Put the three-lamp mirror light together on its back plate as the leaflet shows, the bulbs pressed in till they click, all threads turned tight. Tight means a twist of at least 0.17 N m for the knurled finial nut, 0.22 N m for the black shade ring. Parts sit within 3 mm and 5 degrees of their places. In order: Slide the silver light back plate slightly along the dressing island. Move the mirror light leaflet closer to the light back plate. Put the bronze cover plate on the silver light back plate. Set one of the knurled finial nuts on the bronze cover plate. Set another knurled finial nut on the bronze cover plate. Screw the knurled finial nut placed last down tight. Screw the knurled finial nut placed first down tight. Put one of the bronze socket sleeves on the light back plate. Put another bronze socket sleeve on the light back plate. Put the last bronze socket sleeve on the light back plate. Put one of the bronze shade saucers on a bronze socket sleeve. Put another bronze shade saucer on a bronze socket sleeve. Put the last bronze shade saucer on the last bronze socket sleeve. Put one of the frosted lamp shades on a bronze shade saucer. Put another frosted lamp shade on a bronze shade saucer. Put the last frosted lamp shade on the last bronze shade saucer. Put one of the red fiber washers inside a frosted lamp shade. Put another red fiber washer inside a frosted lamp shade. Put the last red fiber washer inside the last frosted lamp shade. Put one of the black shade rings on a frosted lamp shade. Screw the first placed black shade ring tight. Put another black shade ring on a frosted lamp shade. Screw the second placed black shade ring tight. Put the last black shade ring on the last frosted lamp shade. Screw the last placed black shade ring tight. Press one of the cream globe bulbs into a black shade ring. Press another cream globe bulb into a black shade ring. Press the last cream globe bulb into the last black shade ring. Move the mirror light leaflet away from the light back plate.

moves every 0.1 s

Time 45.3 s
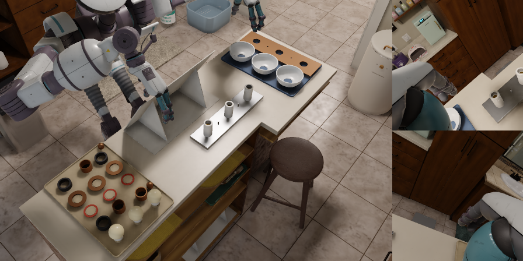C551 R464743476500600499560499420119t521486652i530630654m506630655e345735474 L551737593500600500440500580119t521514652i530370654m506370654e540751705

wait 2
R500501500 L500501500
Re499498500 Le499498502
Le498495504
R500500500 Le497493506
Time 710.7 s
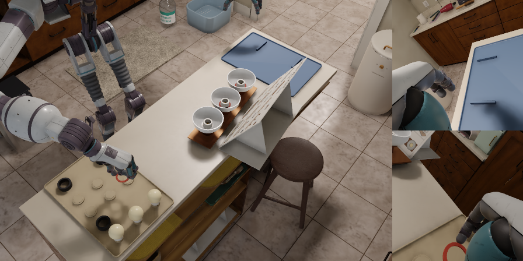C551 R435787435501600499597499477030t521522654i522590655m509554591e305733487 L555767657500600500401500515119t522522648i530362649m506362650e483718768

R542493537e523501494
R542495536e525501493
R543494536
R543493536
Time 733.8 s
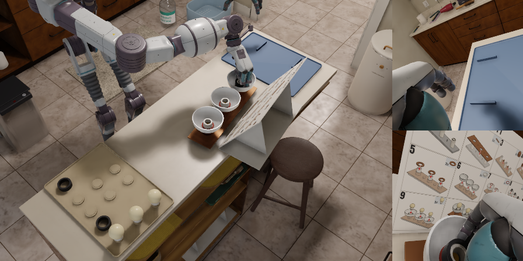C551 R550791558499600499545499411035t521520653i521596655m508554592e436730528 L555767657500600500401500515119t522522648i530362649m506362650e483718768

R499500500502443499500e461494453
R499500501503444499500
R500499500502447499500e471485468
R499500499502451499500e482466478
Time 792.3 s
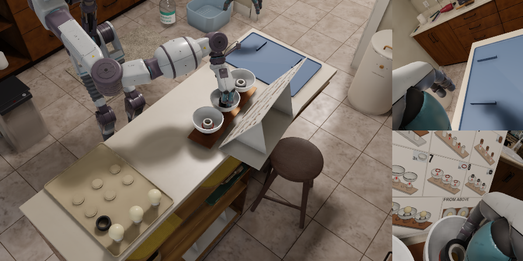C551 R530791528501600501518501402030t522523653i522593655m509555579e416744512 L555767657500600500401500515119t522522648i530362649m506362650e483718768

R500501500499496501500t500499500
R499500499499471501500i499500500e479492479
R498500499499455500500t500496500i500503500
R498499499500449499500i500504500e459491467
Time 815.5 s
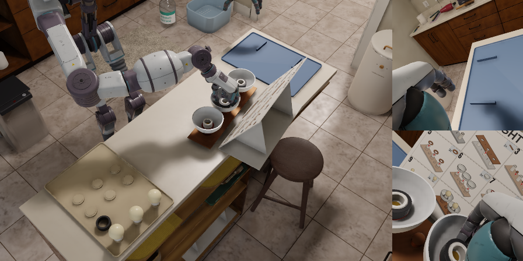C551 R530792528500600501589501454028t521524653i522591654m509554579e396744499 L555767657500600500401500515119t522522648i530362649m506362650e483718768

R500500500498552500500m500502499e533508523
R501499500498556501500t501504499i501494499m500501500
R501499500498558501500t501501500i500499500m500500501e548506537
R500499500498550501500t502500500i499501500
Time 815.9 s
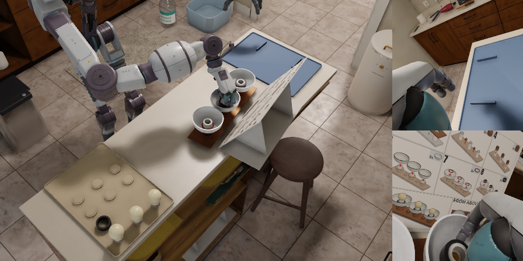C551 R530792528501600502541501409029t519523653i523591654m509555579e411749509 L555767657500600500401500515119t522522648i530362649m506362650e483718768

R499499501498529502500t501500500m500499500
R500500501498511502500t501499500i500502500
Rt501499500i500501500
R499500500t501498500i500502500
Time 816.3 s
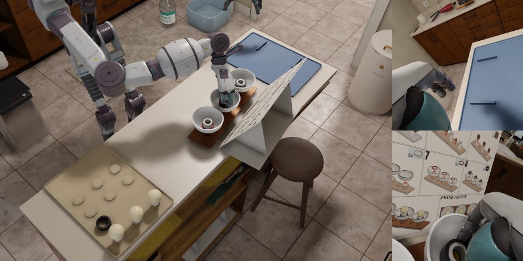C551 R530792528500600500515500401031t521522653i522594655m509554579e418749515 L555767657500600500401500515119t522522648i530362649m506362650e483718768

R500500500500493500500
R501500501500477500500m500500501e481494482
R500500500500462500500t500498500m500500502
R498500500500455500500e464492469
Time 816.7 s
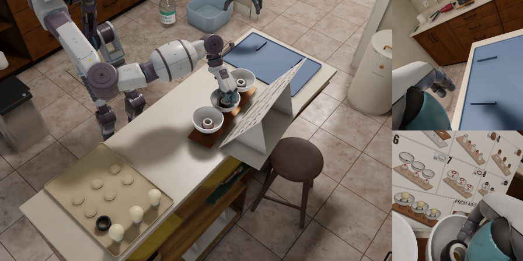C551 R531792528499600499550500413032t521522653i522595655m509554581e412747510 L555767657500600500401500515119t522522648i530362649m506362650e483718768

R498501500501454499500
R499500500502454499500t499497501e465494475
R499500500502455499500
R499500500502455499500
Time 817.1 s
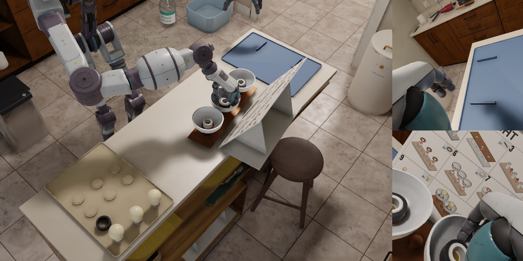C551 R530792528499600499592501461033t521521653i522595655m509554581e399744500 L555767657500600500401500515119t522522648i530362649m506362650e483718768

R499501500502461498500t499498500e481496487
R499500499502477498500
Rt499497500
hold
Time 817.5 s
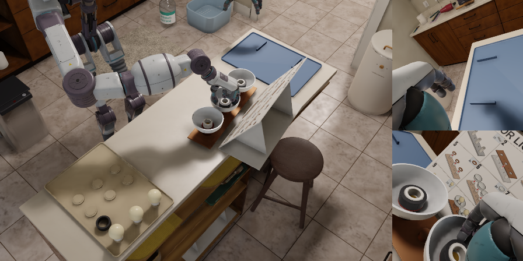C551 R530792528500600500599500488034t521520653i522595655m509554581e394743497 L555767657500600500401500515119t522522648i530362649m506362650e483718768

Rt501502500i500498500m500500512
Rt501505500i500496500
Rt501505500i500496500
Rt500505500i500496500
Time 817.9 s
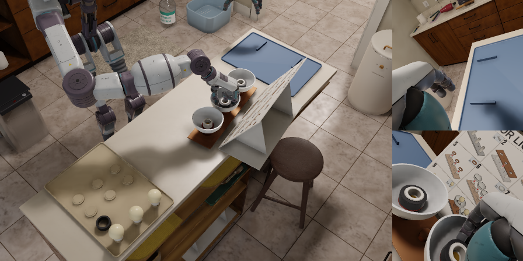C551 R530792528500600500599500488028t521524654i522592655m509554593e394743497 L555767657500600500401500515119t522522648i530362649m506362650e483718768

Rt500501500i500498500
Rt501511498i501489498m500500498
Rt502521496i503480496m500499496
Rt502525494i504475494
R500500500500504500500m500500496
R500500500500513500500t502526494i504474494m500500496
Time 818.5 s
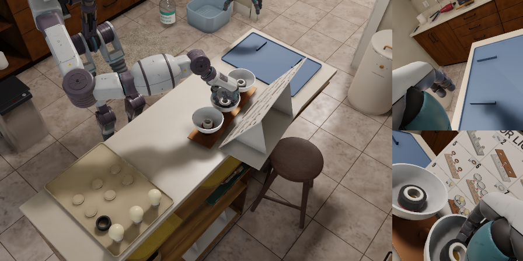C551 R530792528500600500599500487025t522526653i522591654m509553589e394743497 L555767657500600500401500515119t522522648i530362649m506362650e483718768

R500500500500520501500i503474494m500500496
R501500500499524501500m500500496
R500500499499525501500
R500500499499525500500t509526494i502475494m500500496e513501508
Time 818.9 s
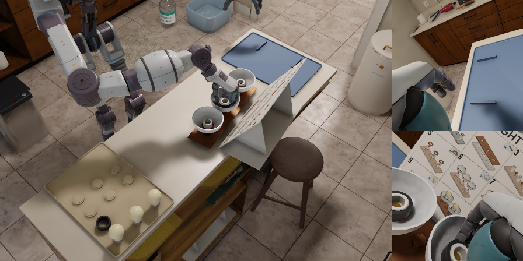C551 R530792529500600501590500457025t515526653i524590655m509554584e397745499 L555767657500600500401500515119t522522648i530362649m506362650e483718768

R499500498499522500500
R499500498499513501500t513526494m500501497
hold
Rt515527494m500502498
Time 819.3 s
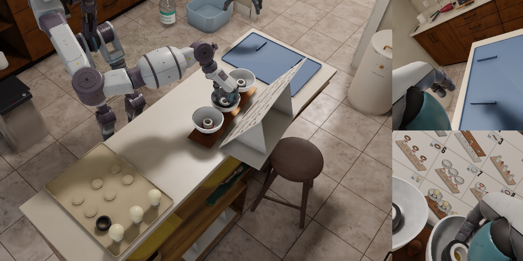C551 R531792529501600500581500441025t513526653i525589655m509554580e400745501 L555767657500600500401500515119t522522648i530362649m506362650e483718768

hold
Rt510516497i500485497
Rt501503500i500497500m500499501
Rt500499500i500501500
hold
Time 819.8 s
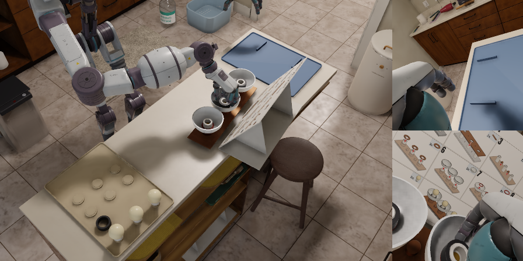C551 R530792528500600500581500441028t514525653i525591655m509555579e400745501 L555767657500600500401500515119t522522648i530362649m506362650e483718768

Rt499500500
R499500500500501500500t499499500i499500500
Rt499496500i499503500
Rt503494500i498506500m500499505
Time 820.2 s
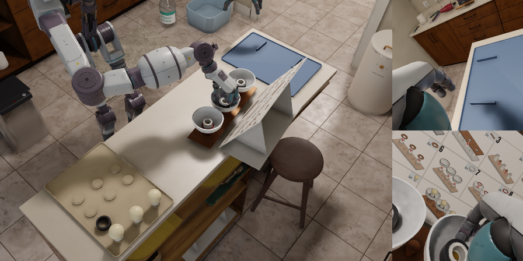C551 R530792528500600500580500440031t513523653i524593655m509555580e400745501 L555767657500600500401500515119t522522648i530362649m506362650e483718768

R500500500t506496500i497506499m500499508
Rt508497500i498502499m500499509
Rt507498501i499499500m500501507
Rt505498500m500501505
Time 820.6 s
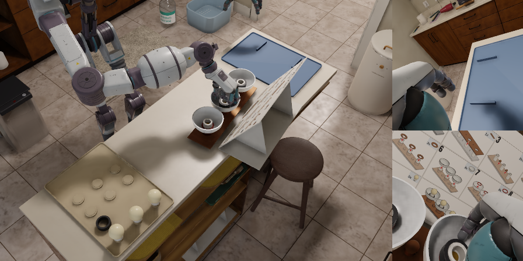C551 R530792528500600500580500440035t520520653i522597654m509554590e400745501 L555767657500600500401500515119t522522648i530362649m506362650e483718768

Rt504498500
hold
Rm500500501
R500496501
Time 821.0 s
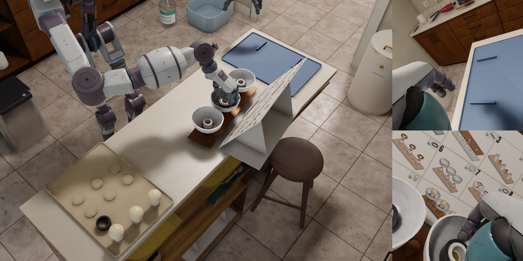C551 R530792528500600500580500440034t523520653i522596655m509554592e400745501 L555767657500600500401500515119t522522648i530362649m506362650e483718768

R500484501t501498501
R498470500t500497501
R495457497t498499500e499477493
R486455492500499500500t498498500i500503500e491475488
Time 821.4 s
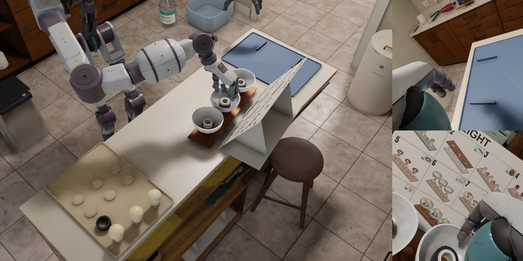C551 R529781528500600500580500440037t524518654i522596655m509554593e401740500 L555767657500600500401500515119t522522648i530362649m506362650e483718768

R473465484500495500500t498498500i500504500e474482480
R460481476501493501500e458493476
R454495469501492501500e449500476
R455502465501493500500e446502479
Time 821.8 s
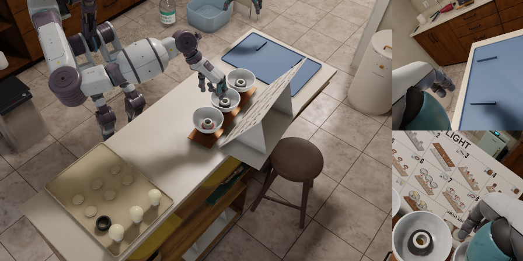C551 R513771518500600500585499448040t522516654i522600655m509554593e386736491 L555767657500600500401500515119t522522648i530362649m506362650e483718768

R457508463500494500500e446504482
R461507461500493500500e447502485
R463507459501491501500e448501488
R463508456501490501500e450501490
